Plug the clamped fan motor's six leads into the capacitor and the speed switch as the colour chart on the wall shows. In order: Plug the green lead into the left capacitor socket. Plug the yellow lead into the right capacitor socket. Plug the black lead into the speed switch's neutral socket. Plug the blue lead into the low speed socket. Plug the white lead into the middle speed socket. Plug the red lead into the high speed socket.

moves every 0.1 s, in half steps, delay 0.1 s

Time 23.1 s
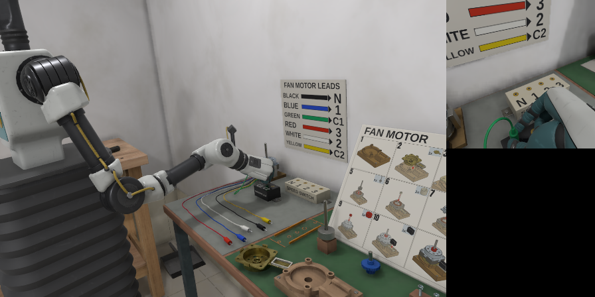C516 R526605525518577562596499474003t516534624i516559626m507545563r490543556l478542551e424582461

R496484503i500502500m500500502r500499502l500499501
Ri500502500r500499504l500499503
Rt499499500m500499507l500498503
Rm500497506r500498506l501498506
Rt499504501i501494500m500499509r500498507l501498507
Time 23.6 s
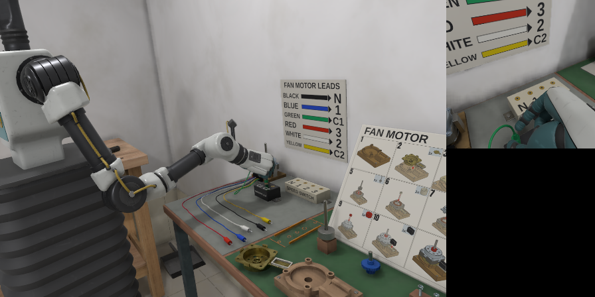C516 R526602525517577562596500474007t516532624i516563626m507545565r490542559l478541553e425582462

R499498502i500494500r500499506
R501498503i500494500
Rt499506500i500494500
Rt500506500i501494500
Rt500507499i501494499
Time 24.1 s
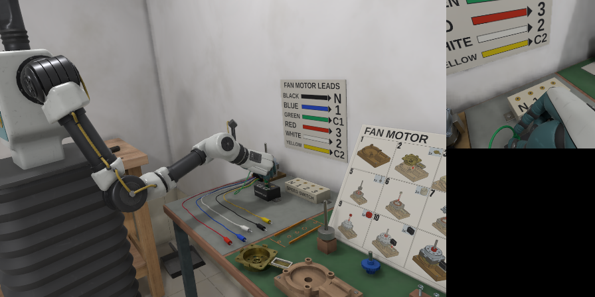C516 R526602525517577562596500474000t515536625i516557626m507544574r490540566l479539560e425582462

Rt500505498i501494498l500500499
Rt501511496i502489496m500500497r500500498l500500498
Rt501517494i502485494r500500497l501500497
R496498498i502486495m500500497
R496502498t501519495m500500497r500500497l501501497
